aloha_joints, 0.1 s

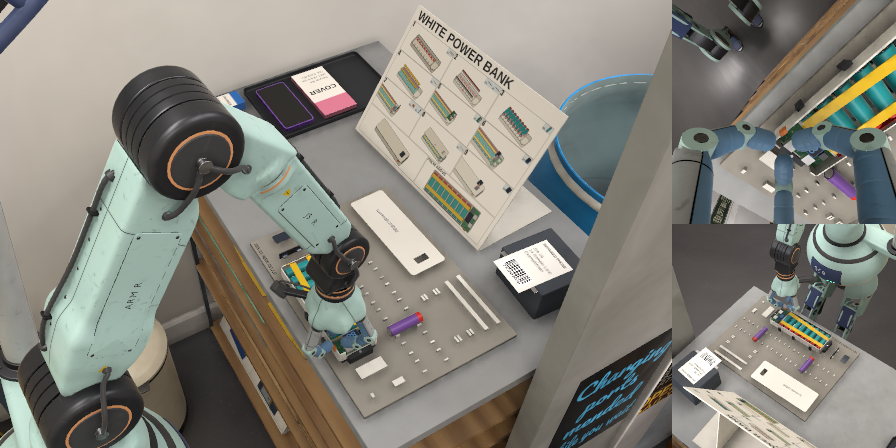R joints -6 16 130 -2 26 -9, 346 36 51, 0 0 -100, 96 28 1, 18, tips 0 -17 133, 15 8 132, -15 8 132. Torso joints 275. Base. Camera 40 -531 1062, 32 59 -74, 88 -48 0
[-0.098, 0.281, 2.268, -0.027, 0.449, -0.166, 0.12, 0.000, -0.017, 0.133, 0.015, 0.008, 0.132, -0.015, 0.008, 0.132, 0.275, 0.000, 0.000, 0.000]

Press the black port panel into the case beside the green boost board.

[-0.121, 0.278, 2.261, -0.035, 0.461, -0.144, 0.10, 0.000, -0.015, 0.132, 0.013, 0.007, 0.131, -0.013, 0.007, 0.131, 0.275, 0.000, 0.000, 0.000]
